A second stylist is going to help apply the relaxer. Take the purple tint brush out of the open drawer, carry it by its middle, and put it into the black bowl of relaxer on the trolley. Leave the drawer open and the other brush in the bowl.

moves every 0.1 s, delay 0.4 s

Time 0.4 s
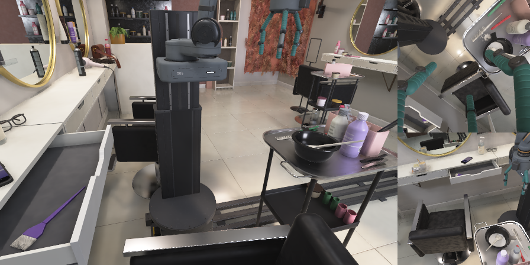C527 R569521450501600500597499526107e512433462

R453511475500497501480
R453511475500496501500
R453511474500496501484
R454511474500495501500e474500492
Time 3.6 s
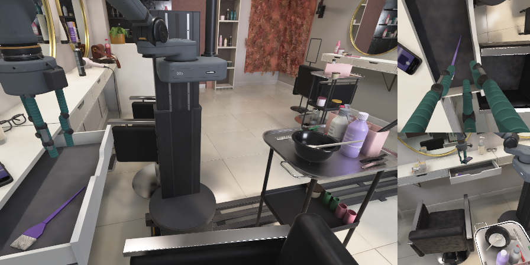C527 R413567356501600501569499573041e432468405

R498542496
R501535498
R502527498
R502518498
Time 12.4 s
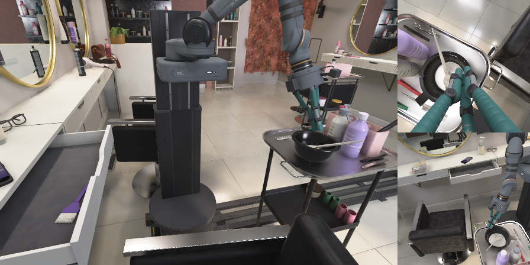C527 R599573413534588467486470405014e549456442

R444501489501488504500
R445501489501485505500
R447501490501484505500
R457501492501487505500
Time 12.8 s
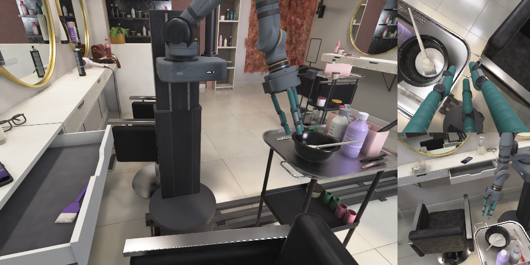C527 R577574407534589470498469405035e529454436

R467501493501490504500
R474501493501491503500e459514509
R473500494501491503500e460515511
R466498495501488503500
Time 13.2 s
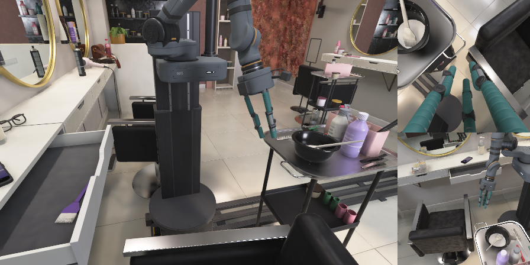C527 R555574402533592477520470407035e508454431

R455499492501485505500
R448500490501483505500
R446501489500482505500
R445501489500482505500
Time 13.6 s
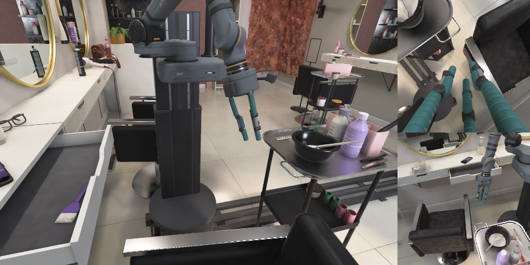C527 R542574399531594482536471411035e491459434

R444501489500482506500
R445501489500482506500
R445501489500482507500
R446501489500482507500
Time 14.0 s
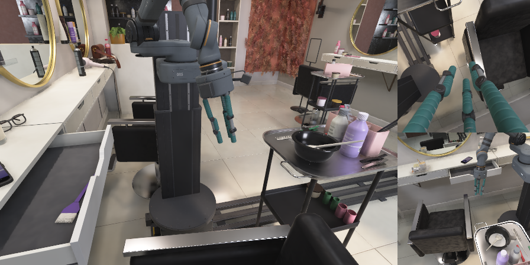C527 R519574393527596489560475424035e477459432

R445501489500482506500
R445502490500482506500
R445501489500482507500
R446501489500483507500e478505493
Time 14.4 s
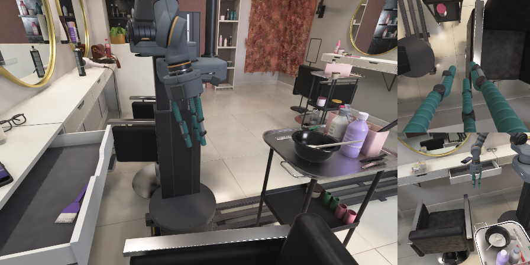C527 R495575387520598495580481443035e465459427

R446501489500483507500e478507494
R445501489500483506500e477507493
R446501488500485505500e477506493
R445501488499487505500e476508494
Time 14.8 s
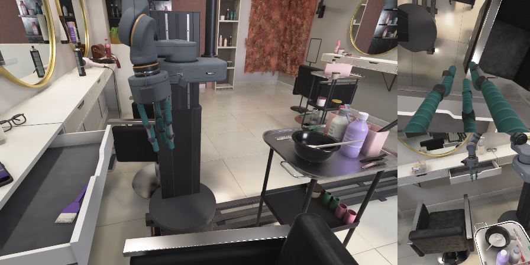C527 R472575381512599499593488466035e454460423

R446501489499489505500
R446501489500491504500
R446503488500493503500
R446505488500496502500
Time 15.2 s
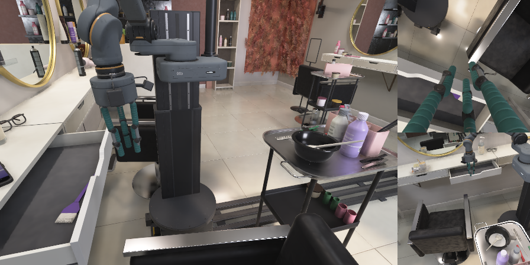C527 R448575375505600500599495489035e443464420

R447507488499498501500
R451513489499499501500
R455522491
R474531494
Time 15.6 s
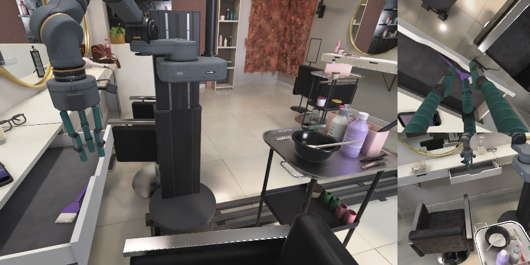C527 R424577370501600501600499500035e432469416

R494536498e495525496
R505533500
R506526501
R504516500
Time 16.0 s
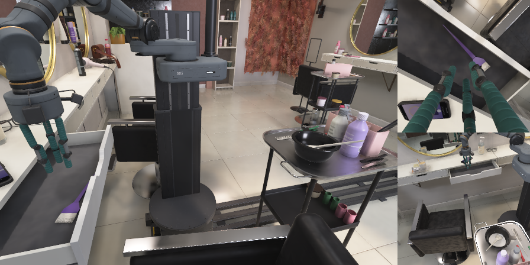C527 R406585365501600501600499500035e422480411

hold
hold
hold
R507508501
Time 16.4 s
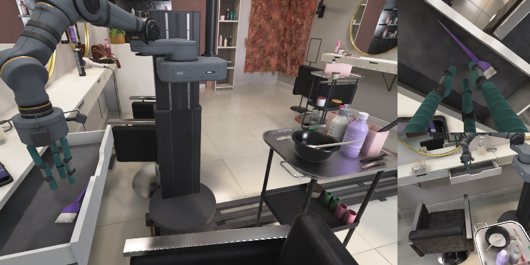C527 R408597365500600501600500500035e422487410

R513518501
R514523502
R512522502
R507519501
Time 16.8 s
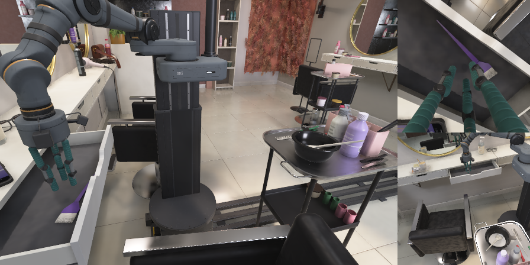C527 R409598366500600500600500500035e422488410

R502514500
R500508500
hold
hold
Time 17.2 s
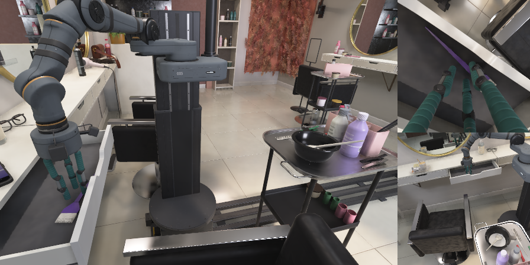C527 R414608367500600500600500500035e425493407

R500500500500500500465
hold
hold
hold
hold
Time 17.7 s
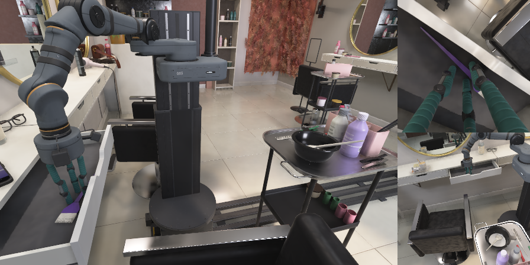C527 R414610367500600500600500500035e425495407

hold
hold
hold
hold
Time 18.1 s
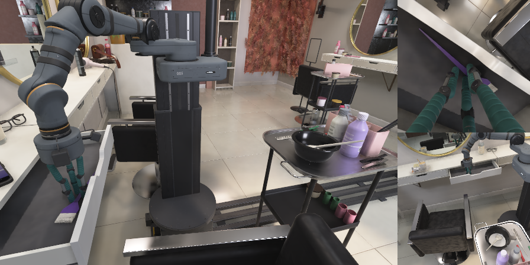C527 R414610366500600500600500500021e425495407

hold
R498491500
R496481499
R494471499
R492466499
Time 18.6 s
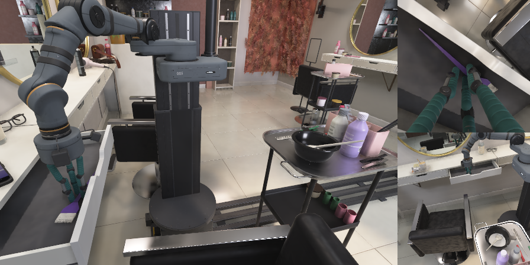C527 R414610366500600500600500500020e425495407

R492463498
R495464498e500480508
R498468499e502482509
R499475500
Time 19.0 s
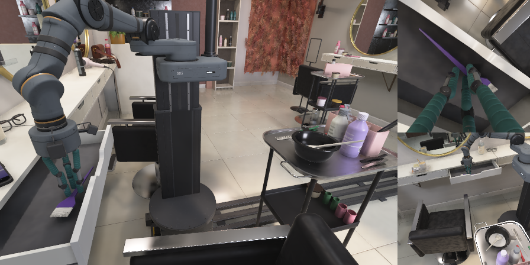C527 R412600366500600500600500500020e424486409

R500486500
hold
hold
hold
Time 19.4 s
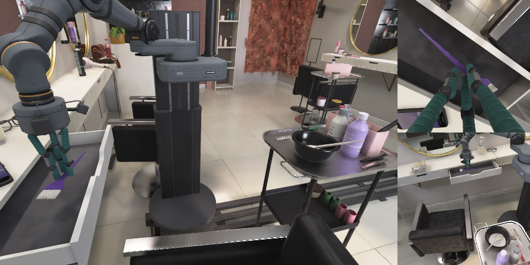C527 R410585366500600500600500500020e424478413

hold
Re501495497
Re502490493
Re503489491
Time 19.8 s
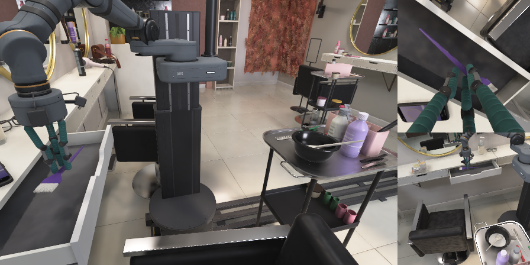C527 R410583365500600500600500500020e424478413

Re504490491
Re505490491
R500499500
R501500500e505494492
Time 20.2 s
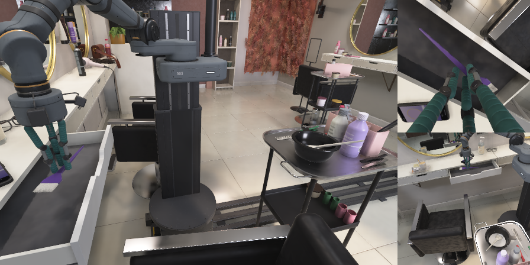C527 R410583366500600500600500500020e425475410

Re506494491
Re507495492
hold
Re507497495
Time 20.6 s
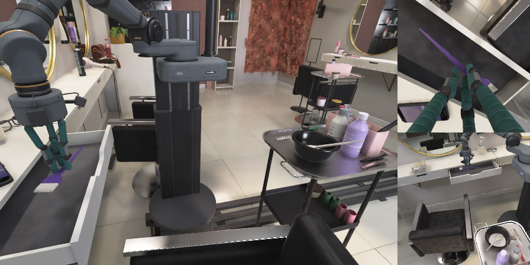C527 R410583365500600500600500500020e426471407

Re509498493
hold
Re509501496
R500499500e511502496
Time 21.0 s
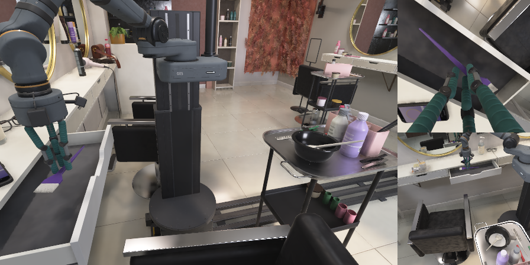C527 R410583365500600500600500500020e429470404

Re510503497
R501500500e510504498
Re511505499
Re510507499
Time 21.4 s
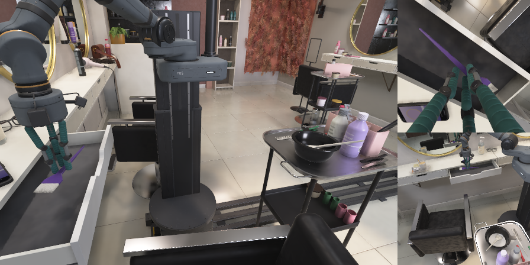C527 R410583365500600500600500500020e432470403

R500498500e509506500
R502489500e509497502
R505477502500501500500e510485506
R515469504500503500500
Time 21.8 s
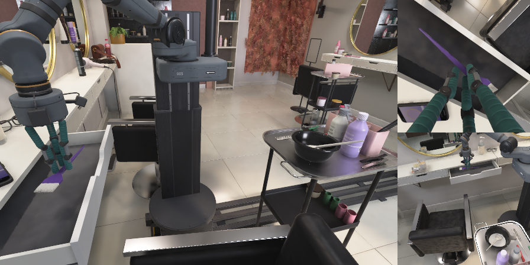C527 R410583365500600500600500500020e436472402

R527467506501506500500
R540473508501510500500
R548481510501514500500
R549489511501517500500
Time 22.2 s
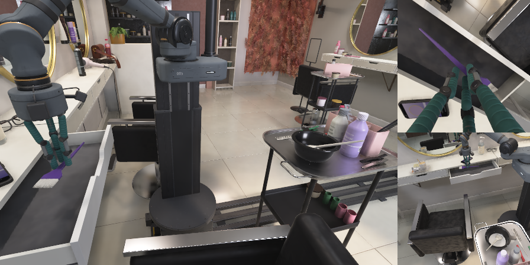C527 R411576366500600500600500499020e442467405

R546495510501519499500
R544499510501519499500
R543499509501519499500
R543499509500519500500
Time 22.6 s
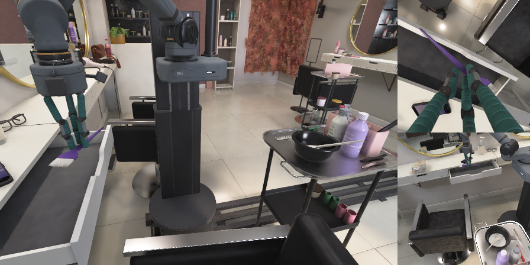C527 R429566370499600499598501482020e457456410

R542499509500519499500
R542499509500519498500
R542499509499518498500
R542500509499518498500
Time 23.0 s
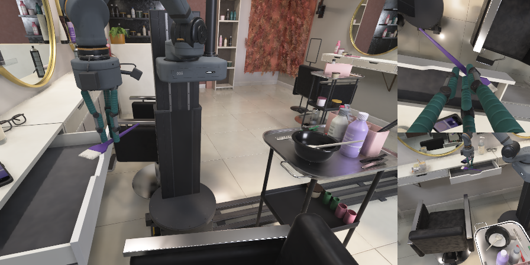C527 R448565375500600500589500455020e470451414

R541499509499519498500
R541499509498519497500
R542499509498518496500
R541499509498518496500
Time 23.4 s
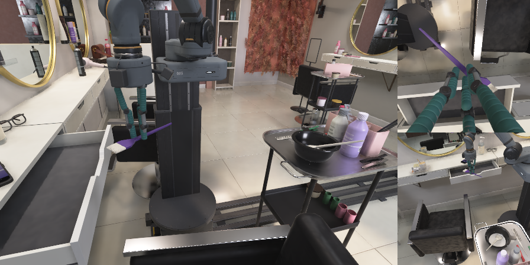C527 R466565380502600498573497432020e482448418

R541499508499518495500
R541499508499518495500
R541500508499518495500
R542499509498518495500
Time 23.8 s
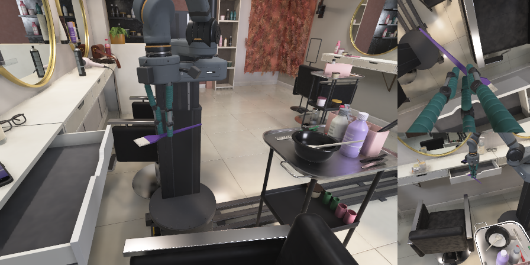C527 R484565385506600494551492414020e493445424

R542499509499518495500
R541499509499518495500
R541499508499518494500
R541499508500518494500e523500516
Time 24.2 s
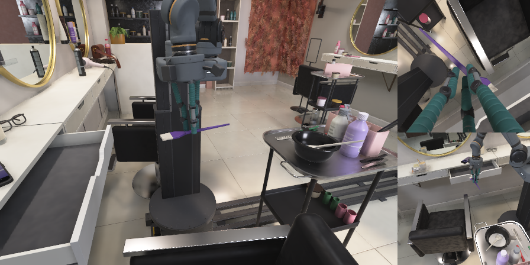C527 R502565389511599490524488404020e502443430

R541499509500518494500e524502518
R541499509500517494500e522501516
R541499509500517494500e521499514
R541499508500518493500
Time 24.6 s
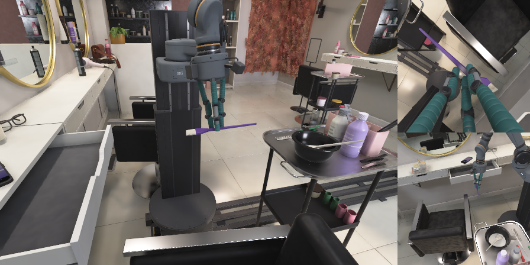C527 R520564394515598485495486401020e512442436

R541499507500518493500
R541498508500517493500
R542498509501517493500
R542499508501517493500
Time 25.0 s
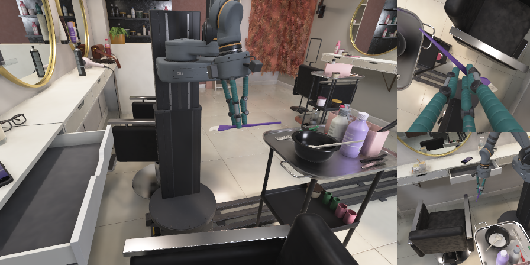C527 R538564399520596481468488406020e521443443

R542499508501517492500
R541499508501517492500
R541498508501517492500
R541498508501517492500
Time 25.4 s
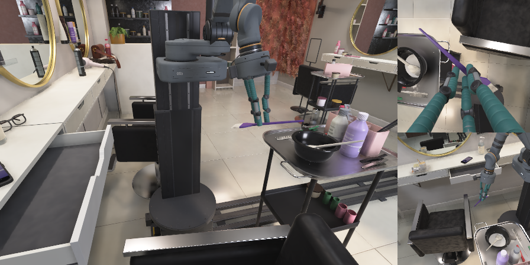C527 R556564403524594477443494418020e531444449

R542498509502516492500
R546498510502516492500
R550499509502515492500
R553502511502512493500
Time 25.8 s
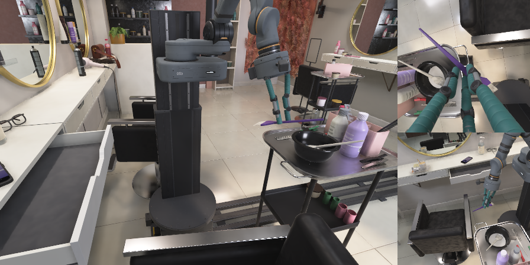C527 R573563407528592472423504436020e539446456

R552504511501509495500
R547507509500505496500
R539511507500502498500
R527514505
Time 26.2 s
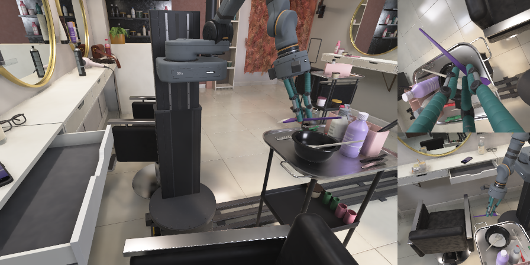C527 R594563413532590469412516456020e550449461

R515516502
R506510501
R501502500
hold
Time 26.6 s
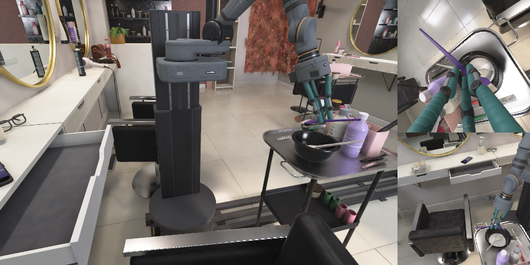C527 R612568418533589468409520463020e561456462

hold
hold
hold
hold
